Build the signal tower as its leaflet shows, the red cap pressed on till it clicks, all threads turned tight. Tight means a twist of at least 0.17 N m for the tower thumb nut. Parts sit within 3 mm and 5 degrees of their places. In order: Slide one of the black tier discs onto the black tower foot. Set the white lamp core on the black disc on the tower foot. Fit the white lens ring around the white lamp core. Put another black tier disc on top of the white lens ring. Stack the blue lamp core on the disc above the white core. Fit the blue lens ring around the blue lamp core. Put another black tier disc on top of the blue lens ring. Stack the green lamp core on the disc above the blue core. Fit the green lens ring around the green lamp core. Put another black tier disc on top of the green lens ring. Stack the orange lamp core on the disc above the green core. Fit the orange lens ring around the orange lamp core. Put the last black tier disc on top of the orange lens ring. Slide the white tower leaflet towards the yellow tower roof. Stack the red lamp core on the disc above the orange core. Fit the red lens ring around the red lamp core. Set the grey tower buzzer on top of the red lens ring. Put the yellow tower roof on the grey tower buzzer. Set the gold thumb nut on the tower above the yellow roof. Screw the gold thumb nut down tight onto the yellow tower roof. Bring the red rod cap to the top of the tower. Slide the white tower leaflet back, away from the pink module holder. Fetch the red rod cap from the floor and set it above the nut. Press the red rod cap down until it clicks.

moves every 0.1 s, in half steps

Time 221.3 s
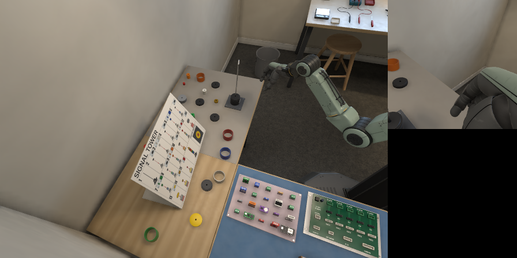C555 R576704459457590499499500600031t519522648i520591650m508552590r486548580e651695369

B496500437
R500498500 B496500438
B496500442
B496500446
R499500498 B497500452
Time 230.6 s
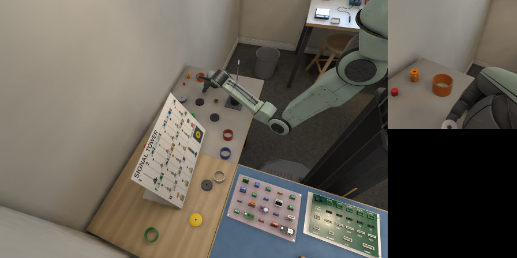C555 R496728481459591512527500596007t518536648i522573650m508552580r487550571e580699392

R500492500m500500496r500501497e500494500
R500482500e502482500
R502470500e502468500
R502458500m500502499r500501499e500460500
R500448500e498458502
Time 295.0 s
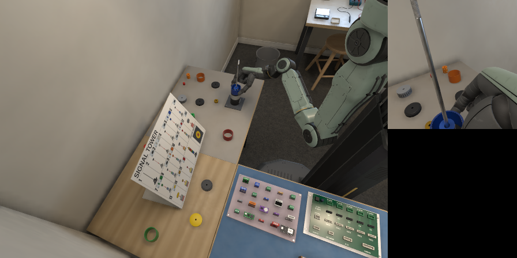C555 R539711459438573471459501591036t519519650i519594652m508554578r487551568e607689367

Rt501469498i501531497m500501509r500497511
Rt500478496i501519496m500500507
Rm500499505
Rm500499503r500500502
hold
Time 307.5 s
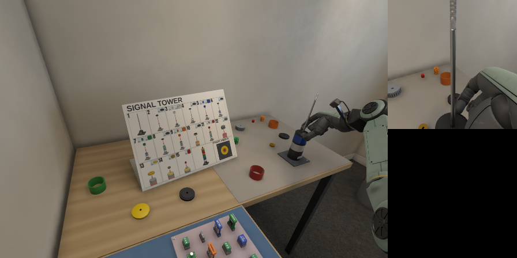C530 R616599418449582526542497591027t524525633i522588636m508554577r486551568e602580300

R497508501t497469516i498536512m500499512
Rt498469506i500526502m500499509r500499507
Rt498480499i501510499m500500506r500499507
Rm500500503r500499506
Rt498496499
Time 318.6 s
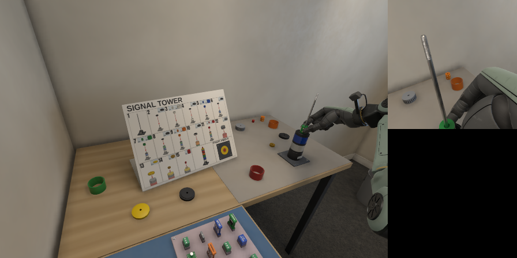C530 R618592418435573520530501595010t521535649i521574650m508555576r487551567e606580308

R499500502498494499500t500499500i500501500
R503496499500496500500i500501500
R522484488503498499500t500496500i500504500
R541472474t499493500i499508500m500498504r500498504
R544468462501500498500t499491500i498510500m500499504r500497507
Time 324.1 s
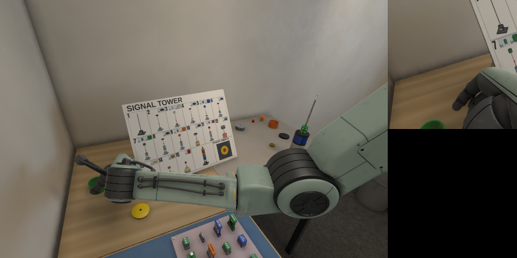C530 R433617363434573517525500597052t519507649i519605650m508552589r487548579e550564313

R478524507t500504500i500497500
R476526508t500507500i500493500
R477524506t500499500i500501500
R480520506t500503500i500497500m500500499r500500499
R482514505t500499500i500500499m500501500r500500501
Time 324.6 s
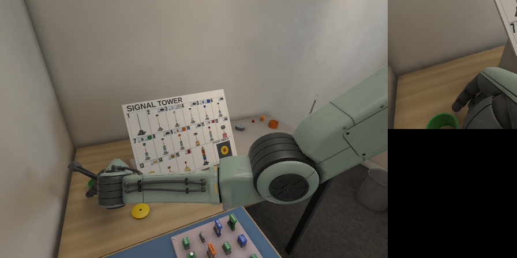C530 R426623365434573517525500597047t519511649i519601650m508552589r487548579e541557315

R488510504t500502499i500497499
R491506503t500503500i500496500r500500501
R496504502t500504499i500496500
Rt500501500i500498500
Rt500505500i500495500m500500499r500500498
Rt500501500i500499500m499500500r500501500
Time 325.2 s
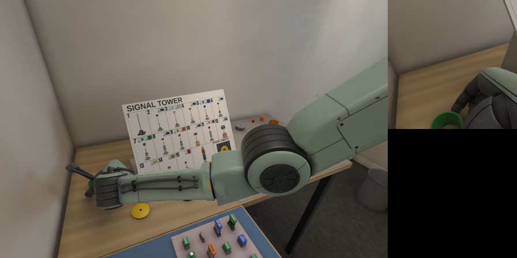C530 R424625366434573517525500597041t519515649i519596650m508553589r487548580e536553315

Rt500502500i500498500
R498502499i500499500r500500501
R497502498t500504500i500495500m500500501
Rt500505500
Ri500495500
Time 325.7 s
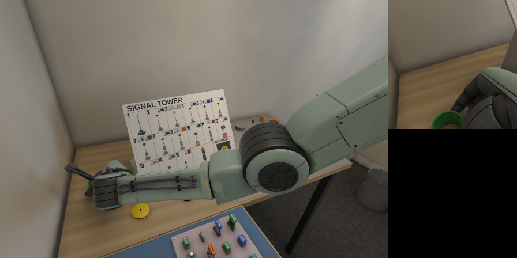C530 R424625366434573517525500597034t519519649i520591650m508553589r487548580e535552315

Rt500504500i500495500
Rt500504500
Rt500501500i500498500
Rt501505499i501495499m500500498r500500498
Rt501509499i501491499m500500496r500500496
Rt501510499
Rt501511499i501490499m500500496r500500496
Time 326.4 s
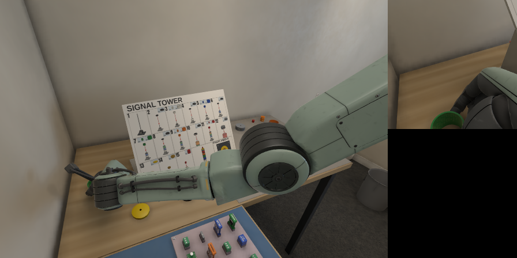C530 R424625366434573517525500597029t520522649i520588650m508553586r487548576e536552315

R500492500i501489498m500500496r500500497
R500480500r500500497
R506462502m500500496r500500497
R513448502
R525442502t500511498m500500496r500501497
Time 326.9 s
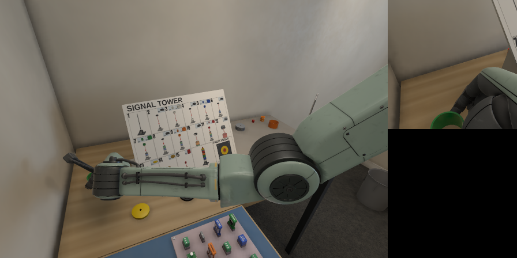C530 R426616366434573517525500597029t520522649i520588650m508553580r487548572e541557315

R533440500
R539440502m500500497r500501497
R546438504502502501500m500501497r500501498
R553436506
R562434507r500502499
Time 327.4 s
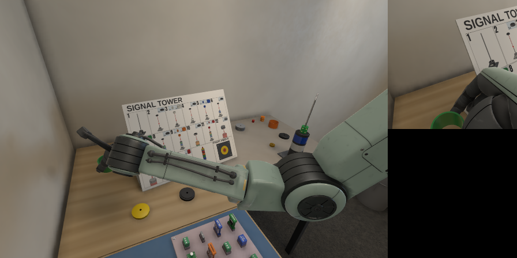C530 R439598367434573518526500597030t519522649i520588650m508554576r487550569e555567314

R570432510
R577432514
R582432518
R587436521
R589440525
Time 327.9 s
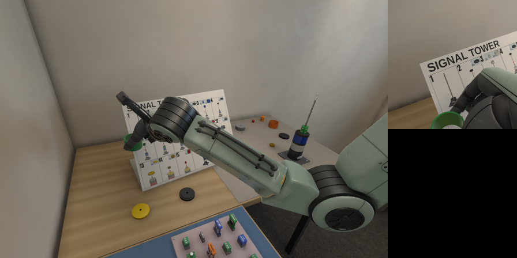C530 R461580371434573518526500597030t519522649i520588650m508554576r487552568e570574314

R591444529
R593448533500500500500
R593454537500498500500
R595460541
R596464544500498500500
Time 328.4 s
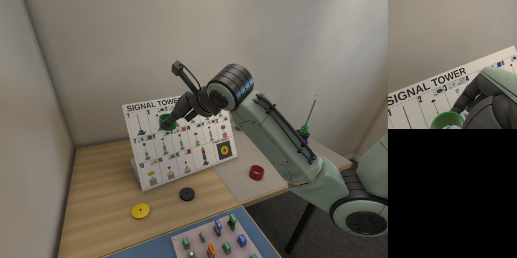C530 R487567380433573516524500597030t519522649i520588650m508554576r487552568e585578314

R596470546
R597474549500498500500
R596478551
R596482551501498498500
R595484548501498498500
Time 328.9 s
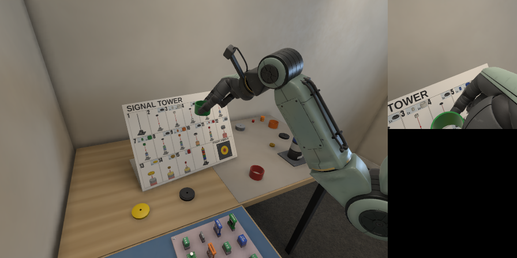C530 R514561394433573514521500598030t519522649i520588650m508554576r487552568e596580314

R592486546
R589488544500500500500
R587490543500498500500
R586492540
R586492540
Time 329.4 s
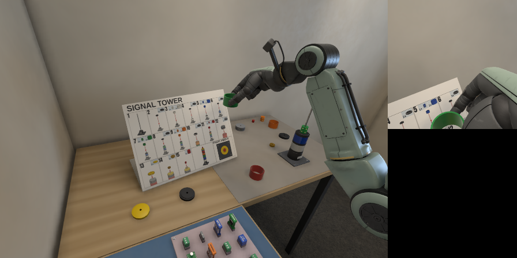C530 R538558405433573513519501598030t519522649i520588650m508554576r487552568e602580313

R590492538
R591492536501502498500
R593490533
R597488530
R601486528501504498500
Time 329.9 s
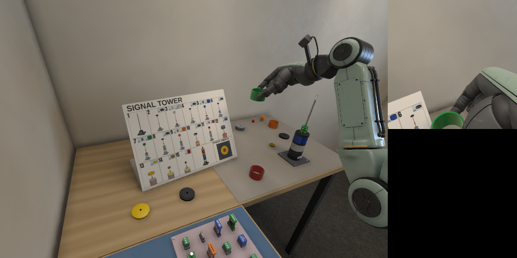C530 R562555413433573514520500598030t519522649i520588650m508554576r487552568e604580317

R604484523499506497500
R606480517498506499500
R605478511500506500500
R605478507500508500500
R608476504498510499500
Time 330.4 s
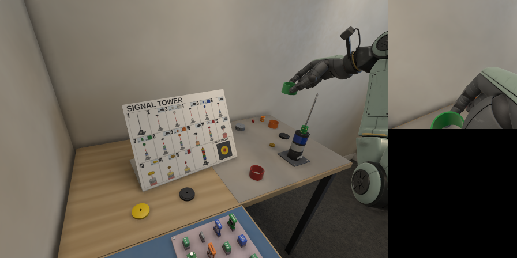C530 R594549418434573518526500596030t519522649i520588650m508554576r487552568e610578326

R604476501499510497500
R599480498501508498500
R586490497500508500500
R563504496
R537512495498504499500
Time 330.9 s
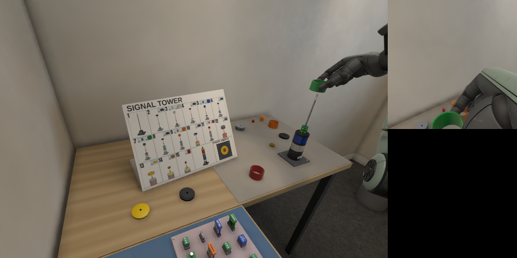C530 R617546417435573523533500595030t519522649i520588650m508554576r487552568e620576331

R514510497
R502502501
hold
hold
R500534500
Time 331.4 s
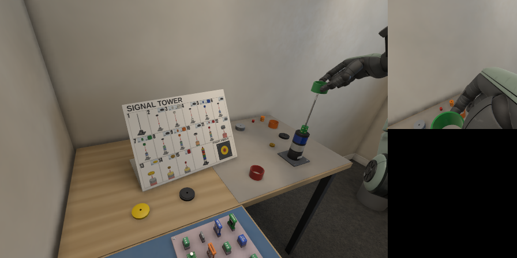C530 R618548417436573523533500594030t519522649i520588650m508554576r487552568e620576330

R500570500
R497592501
R499598502
R502602501
R502600501
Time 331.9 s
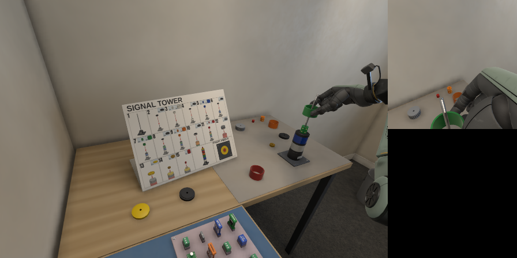C530 R618574418435573522533500594030t519522649i520588650m508554576r487552568e610580315

R500588500
R500572500
R500554500
R500538500
R500524500
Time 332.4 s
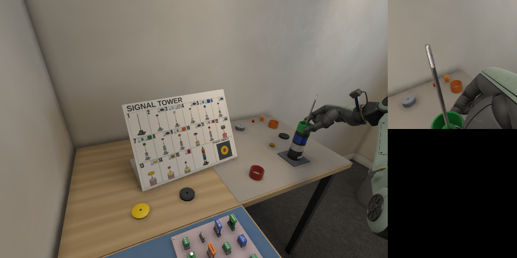C530 R618590418435573523533500594030t519522649i520588650m508554576r487552568e605580307

R500514500
R500510500
R500508500
hold
R500502500498500499500
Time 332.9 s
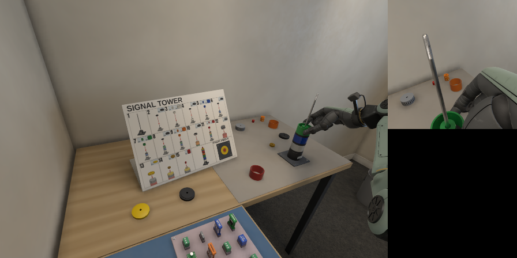C530 R618592418436573523533500594030t520522649i520588650m508554576r487552568e605580306

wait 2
Rt500510499i501492499r499500499
Rt500500501i500503501m500500502r499500500
Rt499486502i499521502m500499506r500499503
Rt500474501i500529500m500499510r501497507
Rt501472499i500531497m500501509r500499508
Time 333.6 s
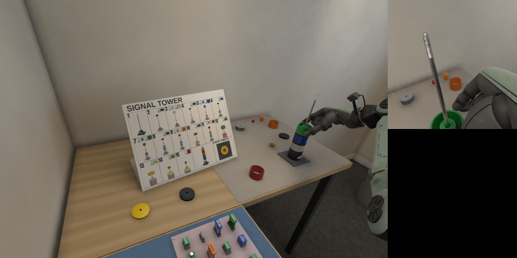C530 R618592418436574522533501594059t519504651i519611651m508553583r487549572e605580306

Rt501481498m500500507r500499507
Rt500488497i500510498m500500505r500499506
Rm500499503
Ri500501500
hold
hold
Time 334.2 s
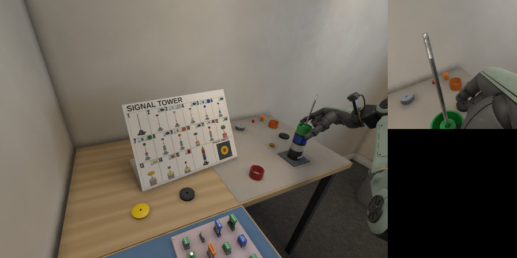C530 R618592418436574522533501594083t520487647i519625648m508553589r487548580e605580306

R520496499t500507502i500498501
R540494500501498498500t500511501i500495501
R554510512t500513501i500492501
R560530529499496497500t500512500i500490501
R556546546498494496500t500510500i500490501
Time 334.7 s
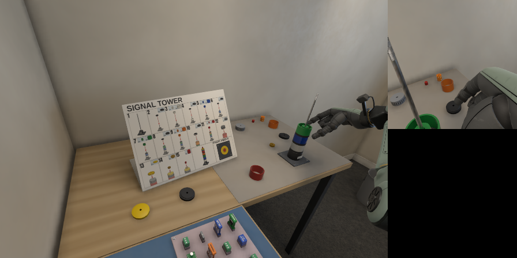C530 R629594421436574521531500595065t520501649i520616650m508553589r487548580e610580313

R545554558498494496500t500510499i500490500
R529556569499498494500t500510496i500489500
R511550579500500493500t501511488i500490496
R495544585500504493500t500505493i500490491
R488540588500506493500i500495494
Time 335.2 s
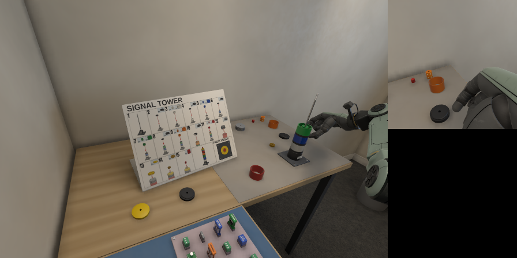C530 R635609440439577518529500596040t520517640i520599646m508553589r487548580e619577328

R494538587498508492500t499501497i500496492
R499536578498508492500t500504496i500499502
R497534560498506492500t500507495i500496502m500500498r500500498
R493530541t500500499i500499498m500500501r500500501
R492518519t500501501i500496497m500500499r500500499
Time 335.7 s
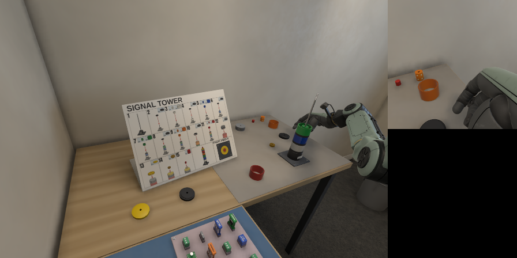C530 R634618459444580519532501595033t520521636i520593643m508553589r487548579e622573341

Rt501503501i501495497m500500497r500501497
R500500500501502498500t500498499i500502498m500500501r500500501
Rt500499500i500502500m500500501r500500501
R497502501t500501500i500499500m500500499r500499500
R487512506t500498500i500501498m500500501r500500501
